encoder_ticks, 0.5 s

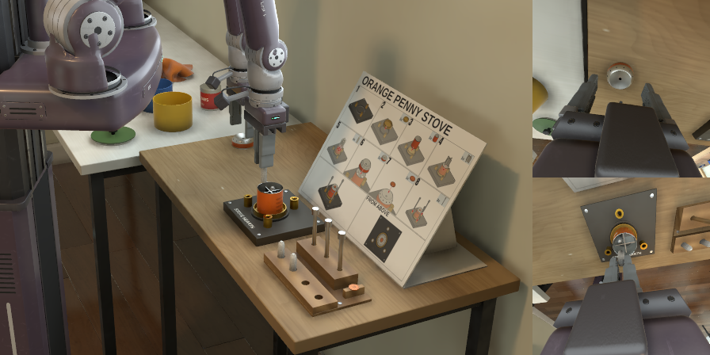R joints -36 44 23 100 1 13 9, 356 26 141, -1 0 -100, 44 -90 0, 12. L joints 43 36 68 66 0 10 -15, 298 411 51, 0 1 -100, 46 -89 0, 80. Torso joints 855. Base. Camera 379 -1568 877, -1 90 -44, 100 2 1
1640,2550,2314,3182,2055,2197,2151,12,2536,2454,2821,2799,2044,2160,1872,80,855,0,0,2048

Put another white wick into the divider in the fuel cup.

1640,2601,2325,3148,2056,2168,2149,10,2536,2454,2821,2799,2044,2160,1872,80,855,0,0,2048
